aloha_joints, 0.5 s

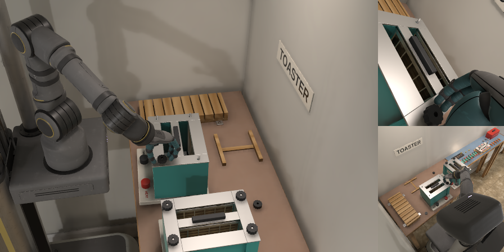R joints 41 -10 -9 125 39 56 -88, 333 -182 171, 0 -1 -100, 96 28 -1, 33, tips 13 16 104, 17 62 105, 3 62 105. Torso joints 531. Base. Camera 256 -1022 1009, 13 75 -65, 99 -17 0
[0.723, -0.174, -0.164, 2.185, 0.688, 0.973, -1.530, 0.41, 0.013, 0.016, 0.104, 0.017, 0.062, 0.105, 0.003, 0.062, 0.105, 0.531, 0.000, 0.000, 0.000]

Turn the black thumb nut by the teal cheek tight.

[0.671, 0.287, -0.129, 1.658, 0.448, 1.694, -2.470, 0.41, 0.013, 0.016, 0.104, 0.017, 0.061, 0.105, 0.003, 0.062, 0.105, 0.531, 0.000, 0.000, 0.000]
